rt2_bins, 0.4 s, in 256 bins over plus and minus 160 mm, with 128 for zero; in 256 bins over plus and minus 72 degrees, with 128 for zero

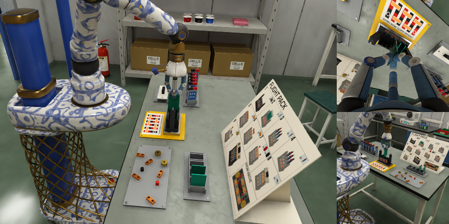R 431 -28 156, -1 -1 -100, 2 100 -1, 0, tips 0 -8 147, 6 4 146, -5 4 146. Base. Camera 440 -977 658, -3 85 -53, 100 6 4

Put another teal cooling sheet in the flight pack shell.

0 128 128 121 128 128 128 239 128 128 128 129 127 129 127 127 129 128 128 128
